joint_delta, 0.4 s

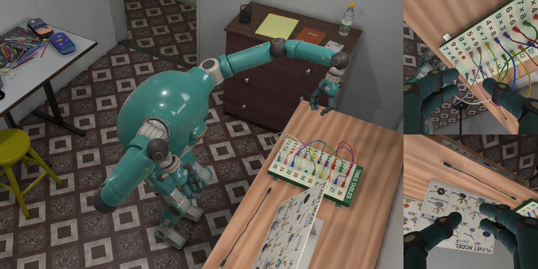R joints 14 90 70 118 111 -108 -81, 367 -397 1079, 46 21 -86, -49 87 -4, 22, tips 0 -20 145, 12 19 146, -12 19 146. L joints 132 69 -85 59 -58 102 -11, 601 274 1022, -8 -28 -96, 83 -56 9, 30, tips 0 24 144, 12 -23 146, -12 -23 146. Torso joints 357. Base. Camera 768 -1097 2193, -33 61 -72, 88 48 0

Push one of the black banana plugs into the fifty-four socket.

R500500500500500500500501t500500500i500500500m500499499 L499500500497501500498485t500493500i500506500m500506500 B500500500
